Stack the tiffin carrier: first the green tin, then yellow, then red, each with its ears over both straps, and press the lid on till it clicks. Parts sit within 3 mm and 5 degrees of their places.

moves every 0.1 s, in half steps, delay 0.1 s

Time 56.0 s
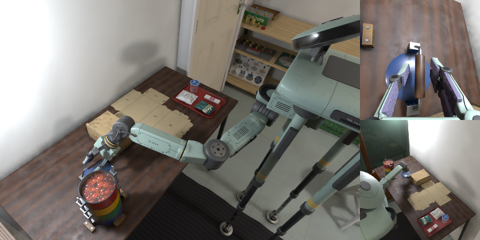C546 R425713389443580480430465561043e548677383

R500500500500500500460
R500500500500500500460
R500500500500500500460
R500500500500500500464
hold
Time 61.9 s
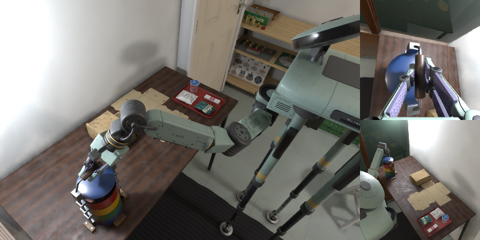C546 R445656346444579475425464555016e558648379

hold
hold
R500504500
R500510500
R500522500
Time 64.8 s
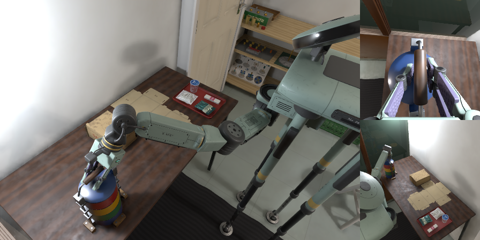C546 R444669346457583464420484558026e553651382

R500498500
R503482499
R504468500
R504468500
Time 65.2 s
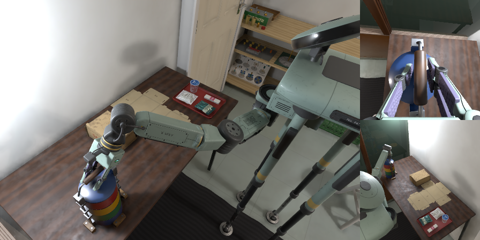C546 R444668346459584465420485558030e553649383

R503480499
R501492498
hold
hold
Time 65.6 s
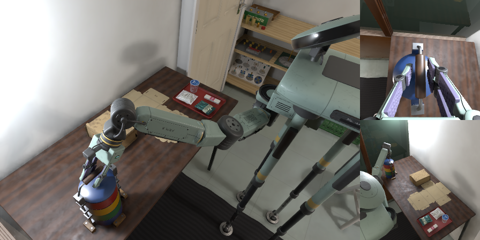C546 R445663346459584465420485558030e552647385

R500500500500500500470
hold
hold
hold
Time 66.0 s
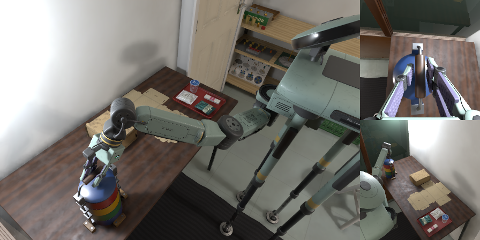C546 R445663346459584465420485558026e552647385

hold
hold
hold
hold
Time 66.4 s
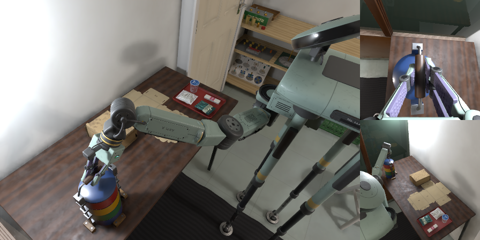C546 R445663346459584465420485558016e552647385

hold
hold
R500498500
hold
R500496500
hold
hold
R500498500
R500498500500500500527
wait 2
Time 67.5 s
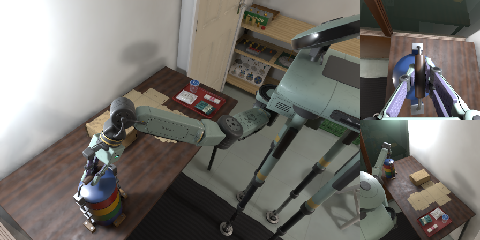C546 R445663346459584465420485558016e552647385

R500502500
hold
hold
hold
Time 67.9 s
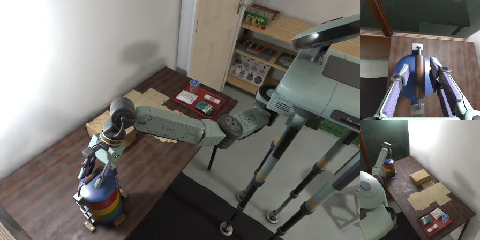C546 R445663346459584465420485558043e552646385

R504496501
R507488505501500503500
R514476509502500505500
R521466512506500507500
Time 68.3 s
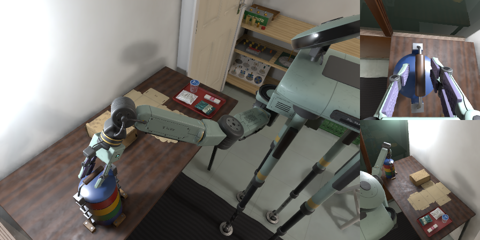C546 R446662346458584465420484558043e553646385

R528454517507500509500
R535448520509500510500e539492472
R543442521508500512500
R550442521508500512500
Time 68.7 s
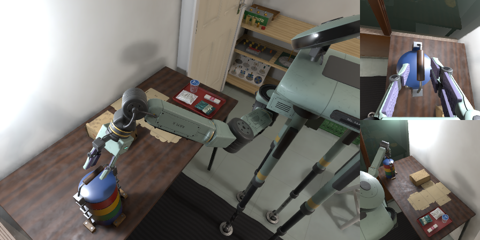C546 R450654349453583468421478557043e560644379

R550446519509500510500
R545454517507500509500
R534468513506500507500
R522480509505500504500
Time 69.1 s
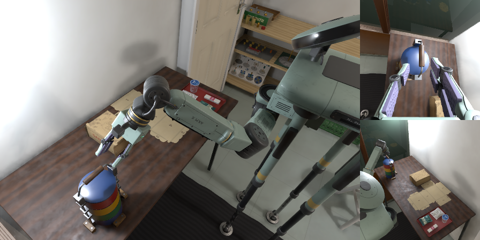C546 R461641354446580473424467555043e570642373

R509490504
hold
hold
hold
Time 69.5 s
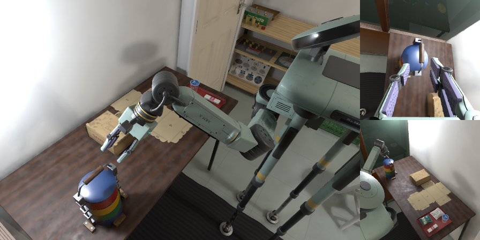C546 R464638355444579475424464555043e573641371

hold
hold
hold
hold
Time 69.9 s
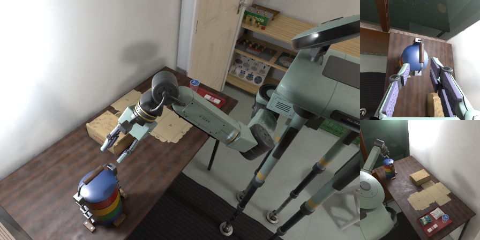C546 R464638355445579475424464555043e573641372

hold
hold
hold
hold
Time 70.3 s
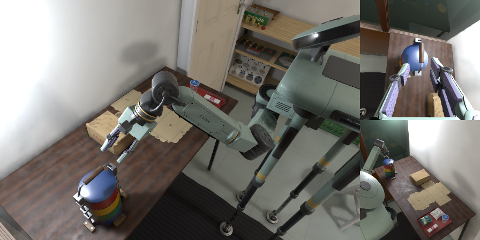C546 R464638355445579475424464555043e573641372

done
